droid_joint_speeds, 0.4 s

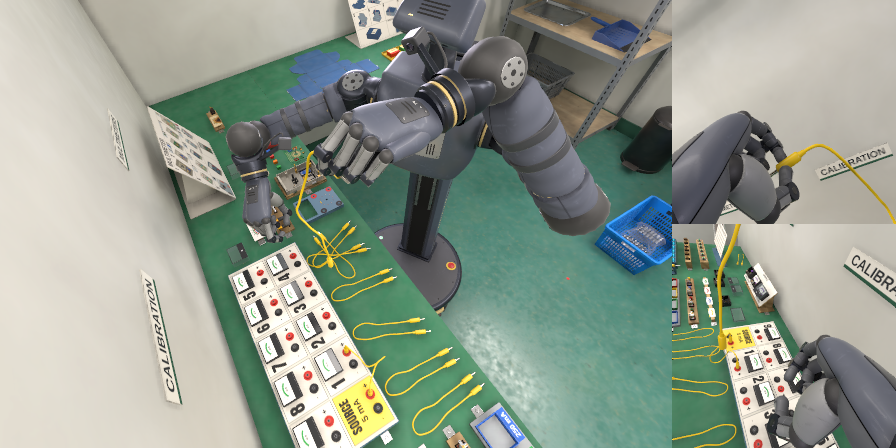R joints 71 47 -41 104 81 -84 40, 547 -160 365, -12 37 -92, 96 30 0, 9, tips 17 30 106, 18 64 107, 6 43 74, -10 40 66, -22 39 59. L joints 106 23 -47 83 63 -72 36, 604 34 678, 49 -44 -75, -72 28 -63, 0, tips 19 -36 105, 19 -56 107, 7 -45 63, -11 -43 56, -22 -42 51. Torso joints 717. Base. Camera 837 203 975, -47 -36 -81, -50 86 -9

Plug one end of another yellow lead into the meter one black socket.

[0.01, -0.34, -0.08, -0.32, -0.17, 0.18, 0.15, 0.88, 0.000, 0.000, 0.000, 0.000, 0.000, 0.000, 0.000, 0.000, 0.000, 0.000, 0.000, 0.000, 0.000, 0.000, 0.000, 0.00, 0.00, 0.00, 0.00, 0.00, 0.00, 0.00, 1.00, 0.000, 0.000, 0.000, 0.000, 0.000, 0.000, 0.000, 0.000, 0.000, 0.000, 0.000, 0.000, 0.000, 0.000, 0.000, 0.000, 0.000, 0.000, 0.000]
